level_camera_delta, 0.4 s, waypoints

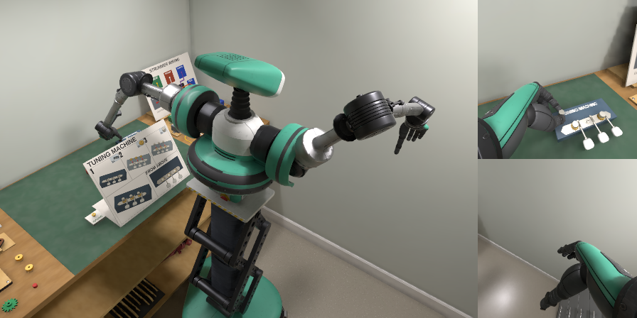R 621 674 967, 0 100 0, 60 0 80, 96, tips 15 -12 123, 21 106 124, 4 106 125, -13 107 122, -28 104 102. L -588 1027 1438, 35 83 44, 78 0 -62, 1, tips 15 -35 125, 16 -58 126, 7 -44 68, -10 -41 60, -21 -41 55. Base. Camera 1092, 3 62 78, 100 -5 0

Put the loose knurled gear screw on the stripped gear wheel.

R500500500500500500500 L500506500500500500499t502493498i501507498m500500500r500501501l501501500 B500500500
